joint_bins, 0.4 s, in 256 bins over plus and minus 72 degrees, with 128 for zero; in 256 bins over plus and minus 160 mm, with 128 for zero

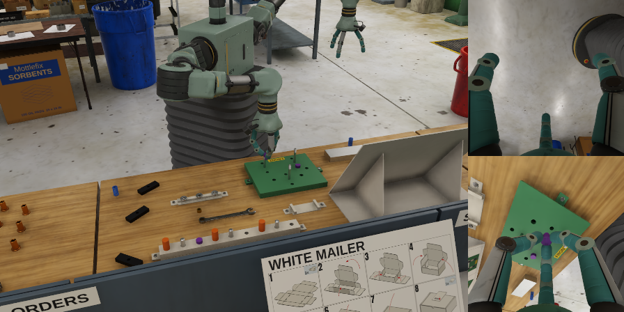R joints 111 61 -115 125 -114 95 76, 395 -301 113, 0 0 -100, -72 70 0, 13, tips 0 -14 146, 12 8 146, -12 8 146. L joints -10 121 5 106 -89 92 -100, 375 476 234, 0 0 -100, 0 -100 0, 142, tips 0 82 147, 71 -41 147, -71 -41 147. Torso joints 367. Base. Camera 916 -1309 788, -46 72 -52, 85 52 -3

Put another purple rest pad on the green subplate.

118 124 128 131 121 121 139 0 128 128 128 128 128 128 128 128 128 128 128 128 128 128 128 128 255 128 128 128 128 128 128 128 128 128 128 128 128 128
